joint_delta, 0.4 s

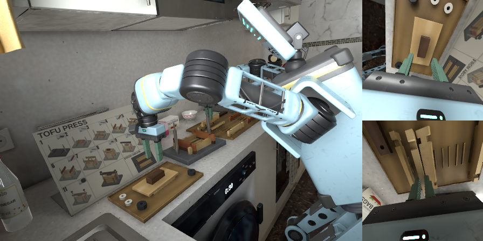R joints 135 38 -112 87 -74 81 -34, 566 -240 82, 0 0 -100, -98 20 0, 11. L joints -22 138 38 90 122 -73 109, 541 346 118, -1 1 -100, 99 -15 -1, 46. Torso joints 413. Base. Camera 70 908 459, 49 -82 -29, -87 -48 -11

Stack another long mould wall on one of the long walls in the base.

R511348528414551524594489 L497501500500500502500500 T501 B500500500
